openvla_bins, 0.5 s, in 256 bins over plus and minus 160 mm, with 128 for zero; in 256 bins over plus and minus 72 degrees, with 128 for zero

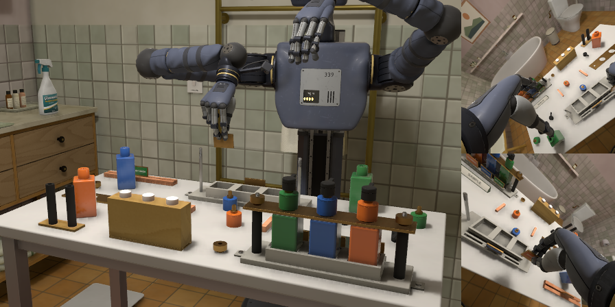R -19 -50 1339, -1 97 23, -38 21 -90, 0, tips 15 40 125, 24 53 126, 6 53 125, -10 43 56, -22 42 51. L 170 -221 1180, -1 97 24, 54 -20 82, 96, tips 15 12 123, 21 -106 124, 4 -106 125, -13 -107 122, -28 -104 102. Base. Camera 1277, 0 -97 -24

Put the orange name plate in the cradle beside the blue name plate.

211 162 97 128 129 128 0 128 128 128 128 128 128 128 128 128 128 128 128 128 128 128 128 128 128 128 128 128 255 128 128 128 128 128 128 128 128 128 128 128 128 128 128 128 128 128 128
